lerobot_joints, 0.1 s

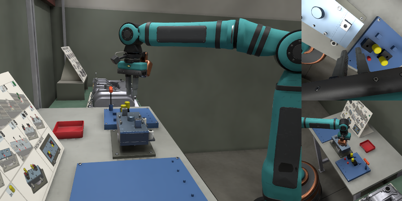R joints 18 -4 94 0 89 97, 591 -177 1049, 0 -1 -100, 90 -44 0, 18. Camera 450 753 1241, 7 -97 -23, -100 -8 3
{"j1.pos": 18.4, "j2.pos": -3.8, "j3.pos": 94.4, "j4.pos": -0.3, "j5.pos": 88.9, "j6.pos": 97.4, "grip.pos": 17}

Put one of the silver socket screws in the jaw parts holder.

{"j1.pos": 15.9, "j2.pos": -6.5, "j3.pos": 97.7, "j4.pos": 0.1, "j5.pos": 88.5, "j6.pos": 131.4, "grip.pos": 17}
